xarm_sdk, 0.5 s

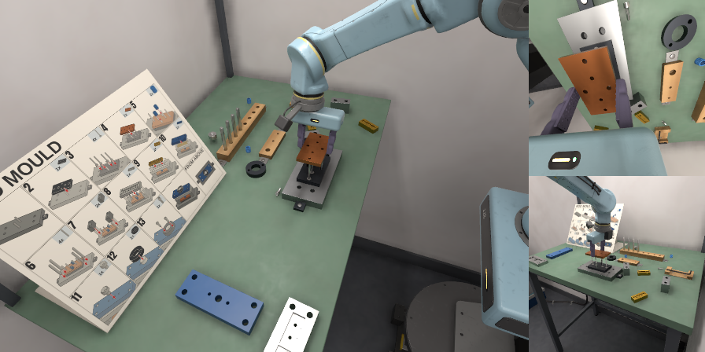R 614 39 102, 1 17 -99, 100 1 1, 56. Camera 440 576 570, 33 -62 -71, -91 -41 -6
arm.set_servo_cartesian([614.0, 38.6, 102.2, 179.4, -9.9, 90.6])
arm.set_gripper_position(657)

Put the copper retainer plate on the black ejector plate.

arm.set_servo_cartesian([613.4, 37.6, 98.3, 179.9, -10.0, 90.6])
arm.set_gripper_position(540)
